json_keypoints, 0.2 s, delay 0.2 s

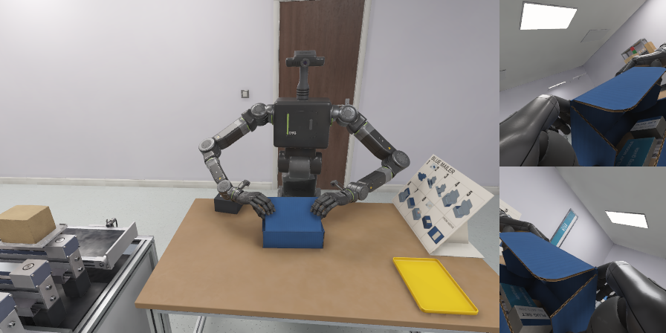R 503 -112 121, 31 69 -66, 39 54 75, 59, tips 15 10 125, 21 85 126, 4 83 125, -12 84 122, -28 85 109. L 474 90 120, 48 -59 -66, -52 41 -75, 59, tips 16 -10 124, 21 -84 125, 4 -83 125, -13 -84 122, -27 -86 109. Base. Camera 1474 30 727, -91 -20 -37, -20 98 -3
{"right": {"points": [466.1, -194.7, 199.5, 487.7, -133.5, 91.2, 518.5, -91.0, 150.1], "thumb": [15.1, 10.1, 125.0], "index": [20.9, 84.9, 125.6], "middle": [4.0, 83.2, 125.2], "ring": [-12.5, 83.5, 121.6], "little": [-27.7, 85.2, 109.5]}, "left": {"points": [417.2, 160.3, 199.1, 453.8, 106.3, 90.8, 495.1, 73.8, 149.9], "thumb": [15.8, -9.7, 124.1], "index": [21.0, -84.2, 125.3], "middle": [3.8, -83.4, 125.0], "ring": [-12.6, -84.0, 122.0], "little": [-27.2, -85.5, 108.9]}, "base": [0.0, 0.0, 0.000]}

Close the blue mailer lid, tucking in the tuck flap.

{"right": {"points": [466.4, -194.3, 197.7, 492.4, -126.5, 98.4, 513.6, -97.2, 138.7], "thumb": [15.8, 19.9, 124.1], "index": [21.0, 78.0, 125.4], "middle": [4.1, 78.7, 125.2], "ring": [-12.5, 76.9, 121.6], "little": [-27.8, 79.0, 109.4]}, "left": {"points": [419.1, 160.9, 197.3, 456.1, 106.4, 90.0, 496.3, 74.8, 147.2], "thumb": [15.7, -10.7, 124.0], "index": [21.0, -81.2, 125.3], "middle": [3.8, -82.9, 125.1], "ring": [-12.6, -84.2, 122.0], "little": [-27.2, -85.7, 108.8]}, "base": [0.2, 0.1, 0.000]}
